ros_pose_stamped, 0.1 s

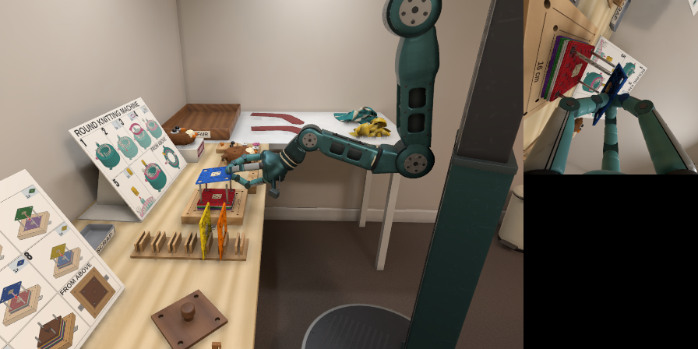R 463 165 126, 88 46 -14, 12 6 99, 0, tips 0 -12 151, 5 3 151, -5 3 151. Base. Camera -50 853 503, 47 -78 -41, -86 -51 -1
pose: {position: {x: 0.4632, y: 0.1655, z: 0.1263}, orientation: {x: 0.389, y: 0.645, z: 0.563, w: 0.339}}
gripper: {position: 0.0000}
thumb: {thumb_x: 0.0000, thumb_y: -0.0120, thumb_z: 0.1510}
index: {index_x: 0.0051, index_y: 0.0029, index_z: 0.1513}
middle: {middle_x: -0.0051, middle_y: 0.0029, middle_z: 0.1512}
base: {forward: 0.0000, left: 0.0000, turn_left: 0.000}

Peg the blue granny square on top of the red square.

pose: {position: {x: 0.4632, y: 0.1656, z: 0.1254}, orientation: {x: 0.385, y: 0.644, z: 0.566, w: 0.341}}
gripper: {position: 0.0423}
thumb: {thumb_x: 0.0000, thumb_y: 0.0188, thumb_z: 0.1295}
index: {index_x: -0.0305, index_y: -0.0172, index_z: 0.1138}
middle: {middle_x: 0.0305, middle_y: -0.0172, middle_z: 0.1137}
